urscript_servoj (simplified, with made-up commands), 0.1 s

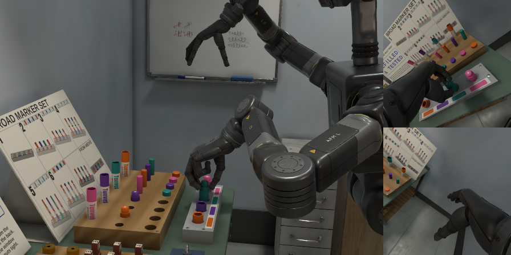R joints 124 61 -75 111 -93 97 -131, 459 -269 293, 0 0 -100, 100 0 0, 96, tips 15 -12 123, 21 106 124, 4 106 125, -13 107 122, -28 104 102. L joints 74 46 -69 133 41 -93 74, 440 131 34, 4 -1 -100, -100 6 -4, 20, tips 15 -30 124, 25 -65 125, 5 -63 125, -10 -43 56, -22 -42 51. Torso joints 200. Base. Camera 393 1323 481, 7 -97 -24, -100 -8 3
right: servoj([2.1624, 1.0579, -1.3077, 1.9370, -1.6243, 1.6939, -2.2783])
right: rq_move(0)
right: set_thumb([0.015, -0.012, 0.123])
right: set_index([0.021, 0.106, 0.124])
right: set_middle([0.004, 0.106, 0.125])
right: set_ring([-0.013, 0.107, 0.122])
right: set_little([-0.028, 0.104, 0.102])
left: servoj([1.2882, 0.8054, -1.2096, 2.3270, 0.7210, -1.6253, 1.2919])
left: rq_move(203)
left: set_thumb([0.015, -0.030, 0.124])
left: set_index([0.025, -0.065, 0.125])
left: set_middle([0.005, -0.063, 0.125])
left: set_ring([-0.010, -0.043, 0.056])
left: set_little([-0.022, -0.042, 0.051])
set_torso([0.200])
set_base([0.000, 0.000, 0.0000])

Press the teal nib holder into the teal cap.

left: servoj([1.3390, 0.7961, -1.1652, 2.2926, 0.7939, -1.6502, 1.2610])
left: rq_move(174)
left: set_thumb([0.015, -0.024, 0.124])
left: set_index([0.024, -0.070, 0.125])
left: set_middle([0.005, -0.070, 0.125])
left: set_ring([-0.010, -0.042, 0.060])
left: set_little([-0.021, -0.039, 0.054])
set_base([0.000, 0.000, -0.0001])
